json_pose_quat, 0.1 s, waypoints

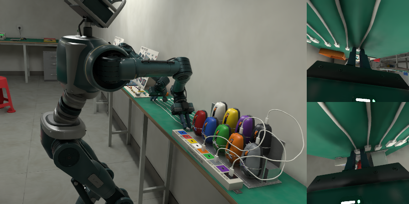R 479 -178 816, -11 -70 -70, 99 -15 0, 15. L 550 304 816, 10 69 -71, -99 15 0, 12. Base. Camera -314 -1196 1307, 48 83 -28, 87 -48 7
{"right": {"position": [0.479, -0.178, 0.816], "rotation": [0.250, 0.699, 0.603, -0.292], "gripper": 0.015}, "left": {"position": [0.550, 0.304, 0.816], "rotation": [0.288, -0.605, 0.700, 0.247], "gripper": 0.012}, "base": [0.000, 0.000, 0.000]}

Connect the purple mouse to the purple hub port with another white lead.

{"right": {"position": [0.477, -0.177, 0.814], "rotation": [0.249, 0.695, 0.607, -0.294], "gripper": 0.000}, "left": {"position": [0.551, 0.304, 0.814], "rotation": [0.290, -0.608, 0.696, 0.246], "gripper": 0.000}}
